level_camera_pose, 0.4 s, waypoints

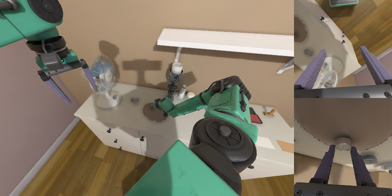R 52 615 499, -27 77 58, -91 0 -42, 36. L -228 241 246, 0 100 0, -76 0 -65, 80. Camera 1478, 0 73 69, 100 0 0
R513654375473577558409500458036 L443560311500600500424500435080

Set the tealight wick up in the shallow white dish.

R507644378473577558409500458032
